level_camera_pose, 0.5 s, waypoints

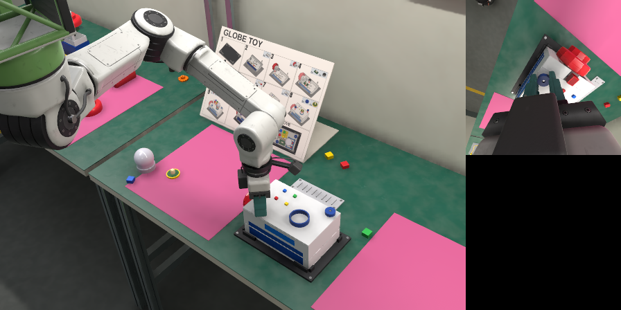R -13 956 948, 0 100 0, -4 0 100, 24. Base. Camera 1068, -5 64 77, 100 8 0
R497739487500600500496500600024 B500500500

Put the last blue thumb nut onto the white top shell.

R497739487500600500497500600036
